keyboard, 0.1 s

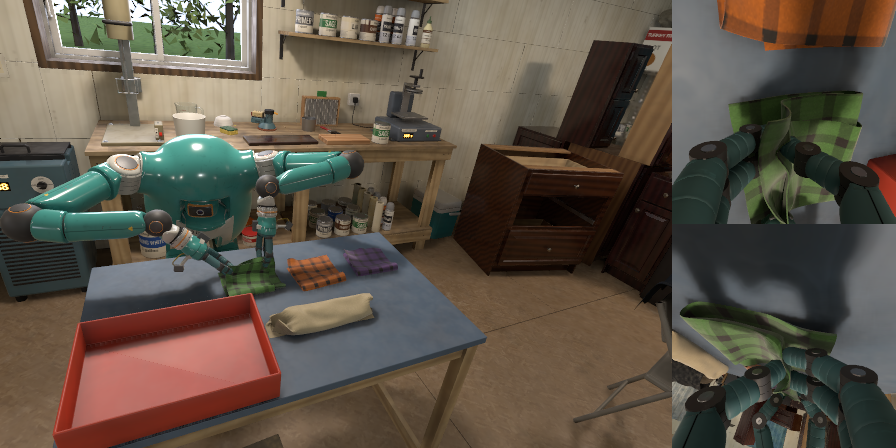R -246 650 898, 75 65 12, -41 31 86, 0, tips 0 -6 142, 12 7 145, -12 7 145. L -147 648 947, 4 95 -32, 40 -31 -86, 0, tips 0 4 142, 12 -8 145, -12 -8 145. Base. Camera 689, 5 46 89, 99 -11 0

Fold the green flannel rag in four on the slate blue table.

R> f1 thumb 0 -3 2 index 0 3 2 middle 0 3 2 L> thumb 0 9 5 index 0 -7 3 middle 0 -7 3
